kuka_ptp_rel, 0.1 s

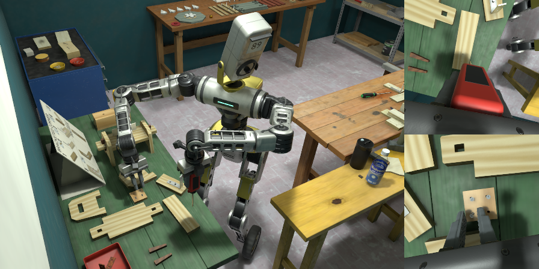R joints 72 59 -84 101 87 -66 -24, 466 -233 871, 13 28 -95, 90 -44 -1, 20. L joints 106 18 -96 78 109 -90 -59, 481 41 1047, -4 -8 -100, -88 48 0, 42. Torso joints 410. Base. Camera 1267 475 1988, -70 -35 -63, -46 89 1

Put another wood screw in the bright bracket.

L: GRIP(31.8)
